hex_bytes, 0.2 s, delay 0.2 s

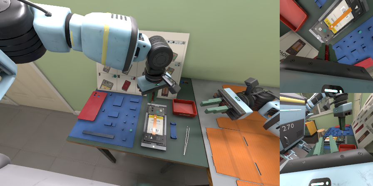R 239 327 220, -98 0 -18, -18 0 98, 20. L 49 362 285, 0 100 0, -91 0 -42, 10. Base. Head 9 49. Camera 439, 0 75 66, 100 0 0

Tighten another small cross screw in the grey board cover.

800800800800800800D23800800800800800800FFF800800800800800
